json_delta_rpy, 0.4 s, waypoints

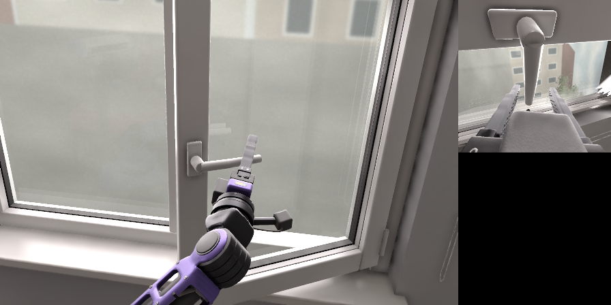R 584 -402 1428, 90 35 25, -17 -25 95, 54. Camera -40 -745 1748, 77 48 -41, 54 -84 4

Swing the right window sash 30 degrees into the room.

{"arm": {"position": {"x": -52.5, "y": -21.7, "z": -22.9}, "rotation": {"roll": -0.5, "pitch": 0.5, "yaw": 0.5}, "grip": 1.00}}
